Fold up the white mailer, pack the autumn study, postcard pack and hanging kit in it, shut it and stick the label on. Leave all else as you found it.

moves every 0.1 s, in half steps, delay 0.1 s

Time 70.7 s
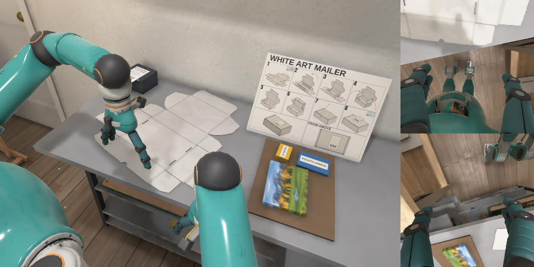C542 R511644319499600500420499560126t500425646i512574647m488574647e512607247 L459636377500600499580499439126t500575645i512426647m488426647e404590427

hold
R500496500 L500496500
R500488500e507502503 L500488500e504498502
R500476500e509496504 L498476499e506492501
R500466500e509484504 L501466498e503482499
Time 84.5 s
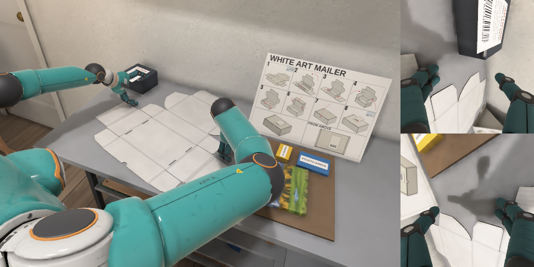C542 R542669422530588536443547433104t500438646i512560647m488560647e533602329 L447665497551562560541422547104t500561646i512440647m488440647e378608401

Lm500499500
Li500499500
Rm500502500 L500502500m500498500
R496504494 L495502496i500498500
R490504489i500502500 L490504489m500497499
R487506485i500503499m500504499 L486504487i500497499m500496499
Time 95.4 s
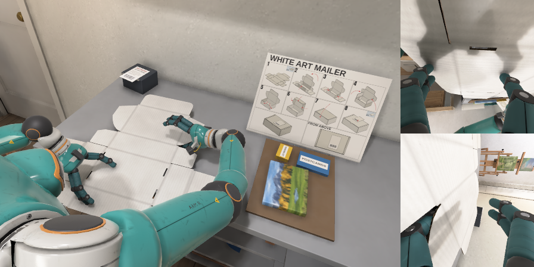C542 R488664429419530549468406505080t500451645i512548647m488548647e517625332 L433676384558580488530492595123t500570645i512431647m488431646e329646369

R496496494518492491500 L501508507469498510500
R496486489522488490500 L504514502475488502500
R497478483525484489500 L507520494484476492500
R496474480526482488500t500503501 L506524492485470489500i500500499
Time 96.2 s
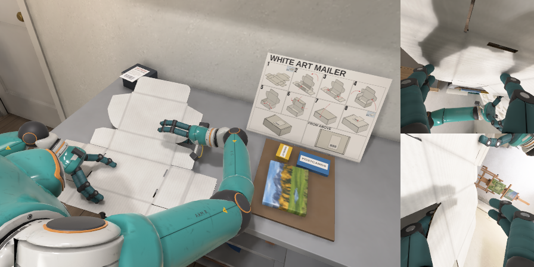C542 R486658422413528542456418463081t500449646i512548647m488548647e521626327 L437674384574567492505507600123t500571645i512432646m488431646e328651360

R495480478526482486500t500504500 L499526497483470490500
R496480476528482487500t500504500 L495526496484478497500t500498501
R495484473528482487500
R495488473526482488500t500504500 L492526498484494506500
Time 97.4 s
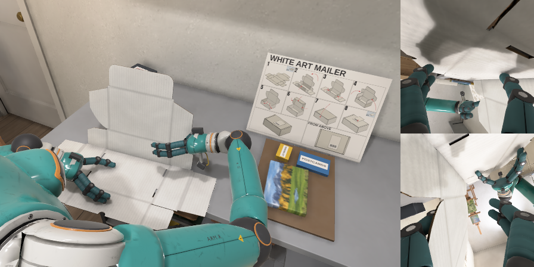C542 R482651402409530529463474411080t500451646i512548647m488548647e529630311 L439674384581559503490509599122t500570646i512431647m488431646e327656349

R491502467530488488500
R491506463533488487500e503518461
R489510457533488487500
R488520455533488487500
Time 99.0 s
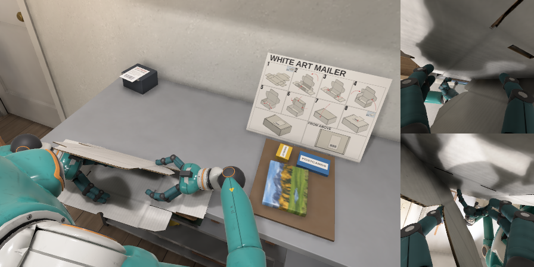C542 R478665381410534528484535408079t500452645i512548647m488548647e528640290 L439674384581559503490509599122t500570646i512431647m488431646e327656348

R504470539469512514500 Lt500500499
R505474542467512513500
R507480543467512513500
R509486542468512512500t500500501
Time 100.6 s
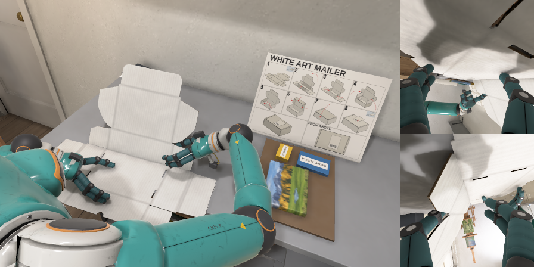C542 R490662403421556523464488407067t500455646i512539647m488539647e531624316 L439674384581559503490509599122t500570646i512431647m488431646e327656348

R523524502507490470500t500503500i500497500m500497500
R530528492507492475500t500496500i500506501m500506501 Lt500501500
R533530476
R532526464
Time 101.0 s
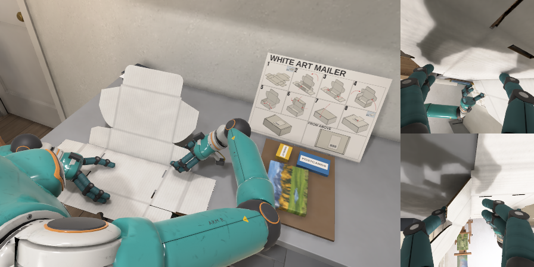C542 R496668403432570522470500405058t500461645i512536646m488535646e532620317 L439674384581559503490509599122t500570646i512431647m488431646e327656348

R514502460500500500500
R490476460
R472468465e517496459
R461470471
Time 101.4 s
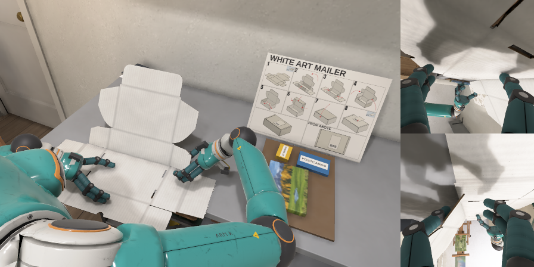C542 R497667394433571522470500405061t500460645i512538647m488538647e537620308 L439674384581559503490509599122t500570646i512431647m488431646e327656348

R450476483t500501501
R444482498
R441492512t500501501
R447500519
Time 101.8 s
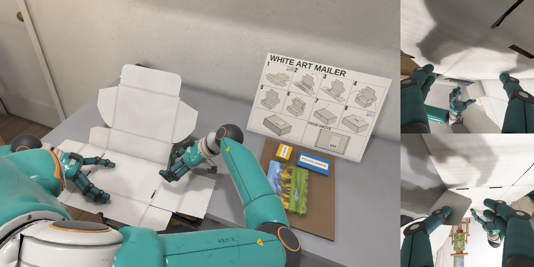C542 R486662391433571522469500405061t500460646i512538647m488538647e538620304 L439674384581559503490509599122t500570646i512431647m488431646e327656348

R466502515t500501500
hold
hold
hold
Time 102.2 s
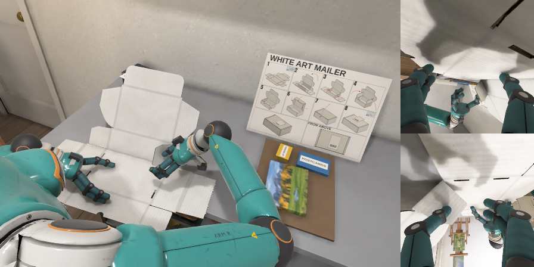C542 R480662393433571521470500405060t500461646i512538647m488538647e536621308 L439674384581559503490509599122t500570646i512431647m488431646e327656348

R499502502t500500499
hold
R498504504
hold
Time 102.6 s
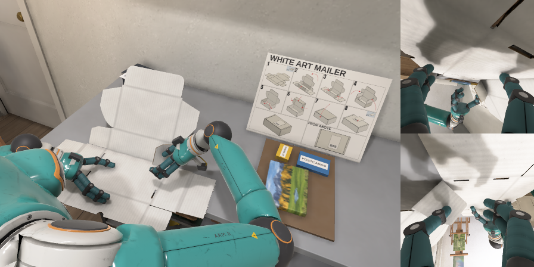C542 R480662393433571522470500405059t500462645i512538647m488538647e536621308 L439674384581559503490509599122t500570646i512431647m488431646e327656348

hold
hold
R496504480 L491504500
R493504457 L485482500t500496500i500504500m500505500
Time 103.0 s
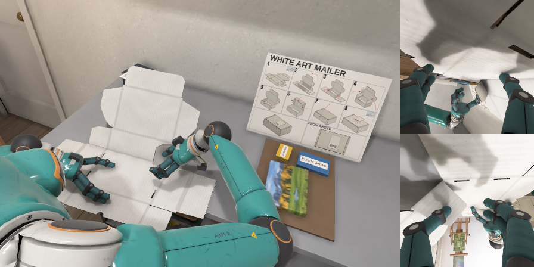C542 R480663393433571522470500405059t500461645i512538647m488538647e536621308 L439674383580559502490510599122t500570646i512431647m488431646e327656348

R493504448t500499501 L470464497t500488500i500512500m500513500
R491502449 L455454492i500512500
R483498452 L430464489496500500500t500491500i500511500m500512500
R472490461t500504500i500496500m500496500 L413470488500502500500t500494500i500512500m500512500
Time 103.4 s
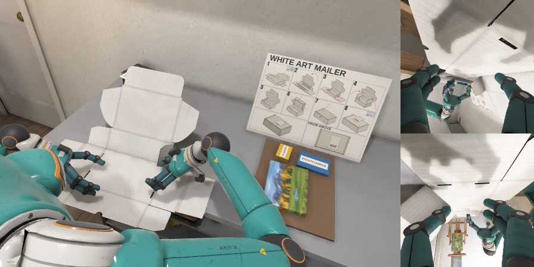C542 R478663382433571522470500405061t500460646i512538647m488538647e539621299 L430666382579561500488515598101t500560646i512442647m488442646e322654350

R470486479496506498500t500505500i500495500m500495500 L423478486511508494500t500495500i500512500m500512500
R474486494492512494500t500501500i500499500m500499500 L445484485520514490500t500495500i500512500m500512500
R483492503489514490500t500508498i500494499m500494499 L468492487526518488500t500493500i500512500m500511500
R489496508487516490500t500501500i500499500m500499500 L483496490527518489500t500492500i500505500m500505500
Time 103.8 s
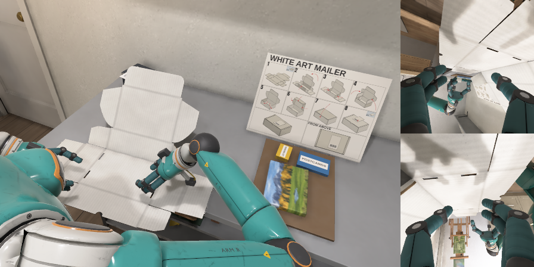C542 R472660378437574523464498407054t500464646i512535647m488535647e541619296 L415661379582557501496504600081t500554646i512455647m488456646e306645343

R493500510489516490500t500508498i500494499m500494499 L489500490527518489500t500491500i500505500m500505500
R493500510489516490500t500499500i500500501m500501500 L494498489530518488500t500491500
R493498510489516490500t500499500i500501500 L494498489530518488500t500502500i500501500m500501500
R493500510489516490500 L495498487527518489500t500495499i500508499m500507499
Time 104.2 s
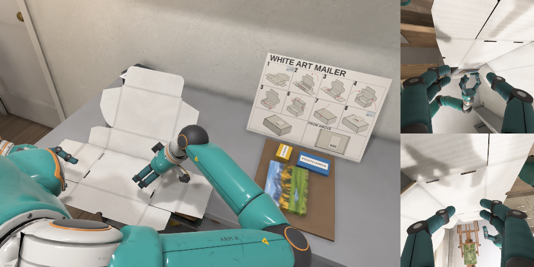C542 R471659380446581524452494412046t500469645i512531646m488531646e541616302 L413660377587549502509481598066t500544646i512461647m488461647e300642338

R493500510487516490500t500498501i500501500 L495500487527516489500t500497499i500501500m500501500
R493498510487516490500 L493500486527516489500
R493498510490516489500 L492500488530518488500t500497500i500500501m500500501
R495500511490516489500 L493500486530518488500i500499500m500498500
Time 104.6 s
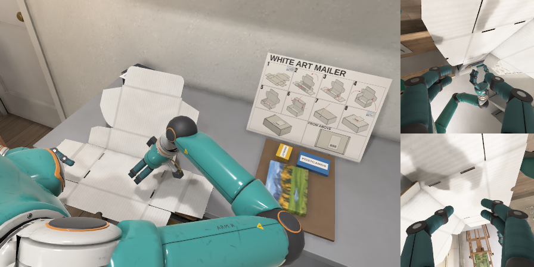C542 R470659382455587522441490420050t500466646i512533647m488533646e539615308 L412659374591542500519459589061t500541645i512463647m488463646e297639334

R493500510489514490500 L493498486527518489500i500499500m500499500
R493500510489514490500 L492498485527518489500t500499500
R495498511489516490500 L492500485530518488500
R495498511490516489500 L491500482530518488500
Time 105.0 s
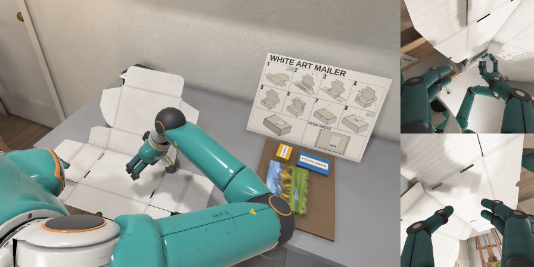C542 R469659384465591520431489428050t500466646i512533647m488533646e537613315 L411659371594534496525439575060t500540645i512462647m488462647e295637331

R493500510490516489500 L491500482530518488500
R492500512487516490500 L492500483530518488500
R494498513487516490500 L491500482527518489500
R494498513489516490500 L491500482527518489500
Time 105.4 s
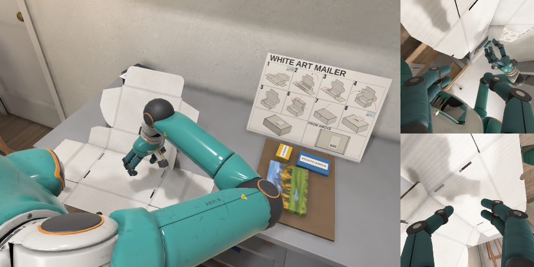C542 R468658387475595515422489438050t500466646i512533647m488533646e533612323 L409658367596527490528421555060t500539645i512462647m488462647e295638326

R493500510489516490500 L490502484530518488500
R493500510490516489500 L491502482530518488500
R494502513490516489500 L489502482527518489500
R493504515489516490500 L488504483527516489500
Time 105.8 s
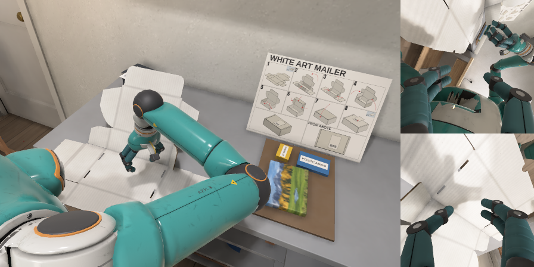C542 R466658389484598510414491449050t500466646i512533647m488533646e528610330 L407658363596522483526409532060t500539645i512462647m488462647e296640322

R492508516489516490500 L488506483529516489500
R493516521490514489500 L489510482530518488500
R492532527493510492500 L491522482528518487500
R493546530495508496500 L496536485527516489500
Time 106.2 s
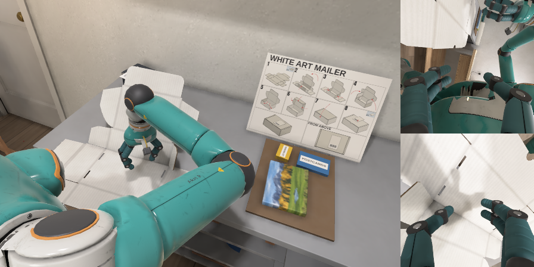C542 R465661393492600503409494460050t500466646i512533647m488533646e522609337 L404660359595518475521402508060t500539645i512462647m488462647e298642319

R495554531 L506564492519512493500
R495554529 L514584502508506497500
R497544516 L527556523
R499532506 L537518544
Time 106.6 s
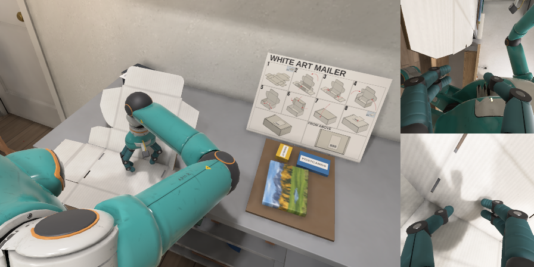C542 R464672399493600502408495462050t500466646i512533647m488533646e515613341 L406674358594516470516401495060t500539645i512462647m488462647e304647318

R500524500 L542500553501500503500
R498526499 L538498551
R499526497 L522500532
hold
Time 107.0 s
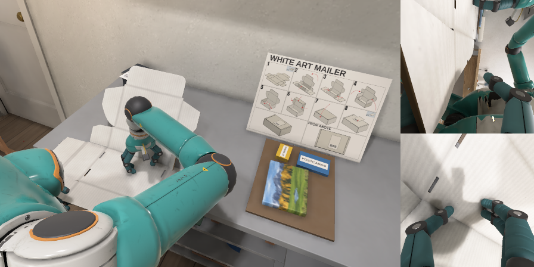C542 R464675400495600503407497462050t500466645i512533646m488533646e514615341 L414674369594517470516401495060t500539645i512462647m488462647e310652329

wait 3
Rt500499502
hold
L502496505
hold
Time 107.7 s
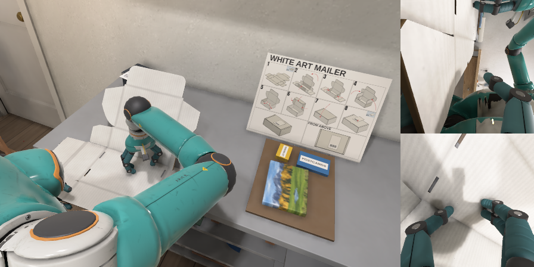C542 R464675400495600503407497462050t500466645i512533646m488533646e514615341 L414675369594517470517402495060t500539645i512462647m488462647e311652330

Rt500499502i500501501
hold
hold
L497486516494502504500
Rt500498502 L494472528488504508500
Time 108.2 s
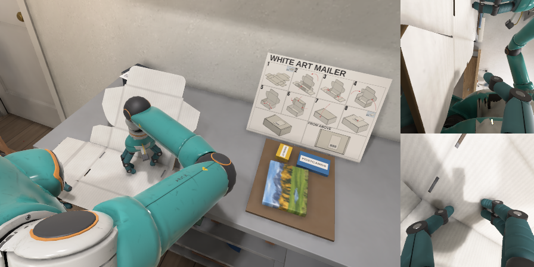C542 R464675400496600504407497462050t500466645i512533646m488533646e514615341 L414674369594517470517402496060t500539645i512462647m488462647e311652332

L496472527479500512500
L503480517471496515500
L507482514468492516500e495492520
L506482516467492518500
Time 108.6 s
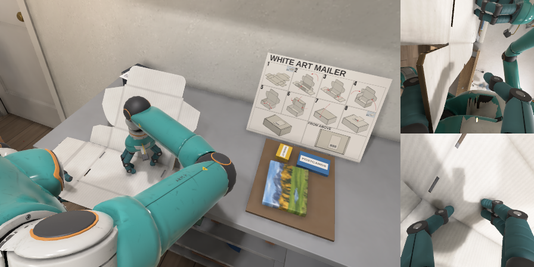C542 R464675400496600504407498462050t500466646i512533647m488533646e514615341 L413669373592520467524404510062t500539645i512461647m488460647e309650338

Ri500501501 L508484517467492518500m500504500
Rt500498501 L508486517469492519500i500502499
L507486519469490519500i500503499m500507499
L509486519471490520500m500508499
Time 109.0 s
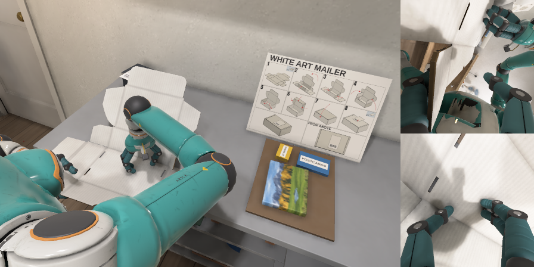C542 R463674400495600503407497463050t500466646i512532646m488533646e514615341 L414666376592524467535413535064t500539645i512460647m488457647e308647343

Ri500502502 L509488519472490522500m500510499
L510490522472488522500i500504499
Ri500503502 L510492522472488522500i500504500m500511499
Rt500499500 L510494522472488522500
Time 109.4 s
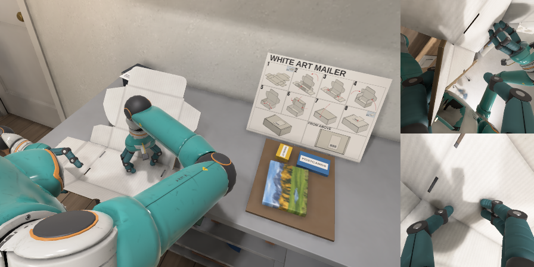C542 R463674400495600503407496463050t500465646i512532646m488533646e514615341 L416664380590530468544430556063t500539645i512461646m488458646e307643350

L509494524472486522500m500511499
R500528496i500503501 L507496523472486522500m500510500
Ri500503501 L507496523472486522500i500503500m500510500
L506498525474484523500i500503500
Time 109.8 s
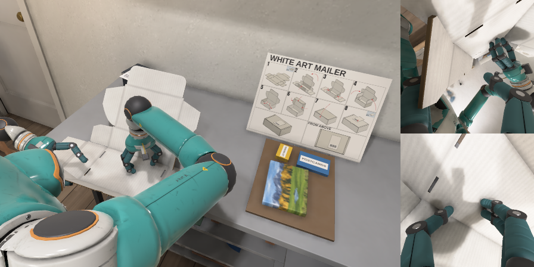C542 R463675400495600503407496463050t500466645i512532647m488533646e514615341 L417663384587539469547454575060t500539645i512462646m488462646e306638359

Ri500504501 L506500525474484523500
L504502524475484521500
L504504524475482521500m500507500
L505506527474480523500
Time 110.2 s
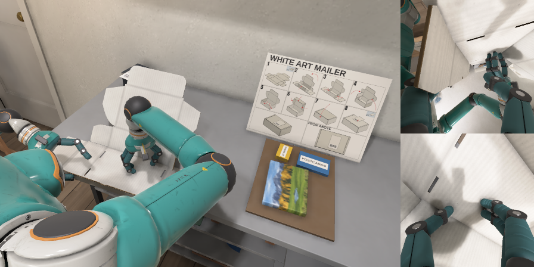C542 R464675400495600503407497463050t500466645i512532647m488533646e514615341 L418663388583546470543478588059t500539645i512463647m488464647e307633365

Rt500499502 L506506529477482525500i500501500m500506500
L506504534484484526500
Ri500505501 L513504543495490529500m500505499
L518504550505496531500i500501500
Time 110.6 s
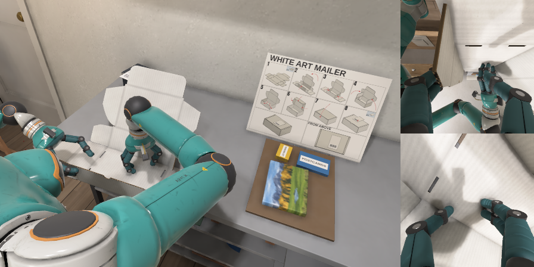C542 R464675400495600504407497463050t500466645i512533647m488533646e514615341 L419663393579555472535498594059t500539645i512463647m488464647e309630371

L521512554510498527500m500504499
L518520550509498519500
L512518532m500502500
Ri500502500 L506510516503500504500i500507499
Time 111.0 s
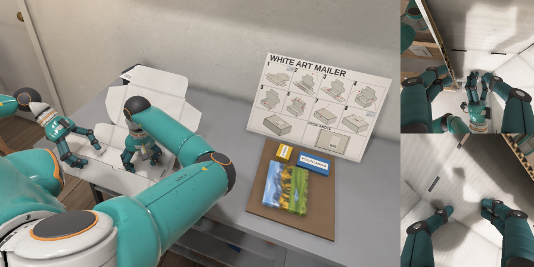C542 R463675401495600504407497462051t500465646i512534647m488533646e514615341 L422665403568569476533501594061t500539645i512458647m488466646e317625382

L501506507i500509499m500496500
Li500510499m500495500
L497504501i500511499
Ri500501500 L481500484502504501500
